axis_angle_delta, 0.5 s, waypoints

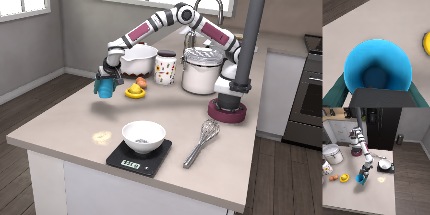R 503 218 99, 38 -33 -86, -66 -75 0, 68. Camera -86 1289 625, 27 -86 -44, -94 -33 8

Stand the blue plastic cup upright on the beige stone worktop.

position: 2.2 -1.9 -5.9; rotation: -0.65 -0.75 0.10 9.8; gripper: 5.8
